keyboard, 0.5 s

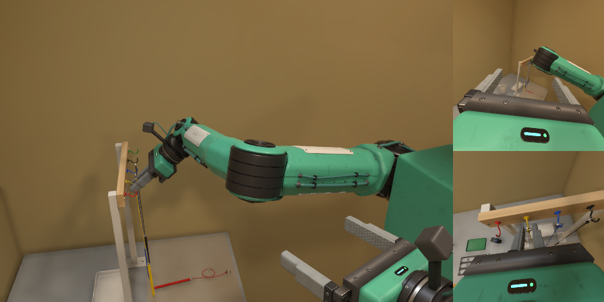R -248 600 960, -74 66 -13, -17 0 99, 16. L 124 353 423, -60 7 80, 80 1 60, 110. Camera 1895, 0 46 89, 100 0 0

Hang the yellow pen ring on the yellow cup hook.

R> a1 f1 k1 j5 x7
